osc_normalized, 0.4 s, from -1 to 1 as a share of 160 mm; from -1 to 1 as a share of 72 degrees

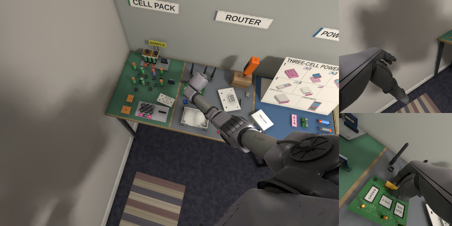R 497 -503 26, -1 3 -100, 52 -86 -3, 10, tips 14 34 124, 21 58 125, 5 58 125, -11 40 60, -27 38 55. L 196 293 218, 22 -20 -96, -89 -45 -11, 96, tips 15 12 123, 26 -105 124, 5 -106 125, -16 -106 122, -40 -102 103. Base. Camera 202 -37 909, 27 -24 -93, -66 -75 0

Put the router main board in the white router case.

[-0.057, 0.056, 0.137, -0.001, 0.001, 0.143, 1.00, -0.007, -0.044, 0.028, 0.000, 0.020, 0.011, 0.000, 0.020, 0.013, 0.000, 0.006, -0.015, -0.001, 0.007, -0.016, 0.000, 0.000, 0.000, 0.000, 0.000, 0.000, -1.00, 0.000, 0.000, 0.000, 0.000, 0.000, 0.000, 0.000, 0.000, 0.000, 0.000, 0.000, 0.000, 0.000, 0.000, 0.000, 0.000, 0.000, 0.000]
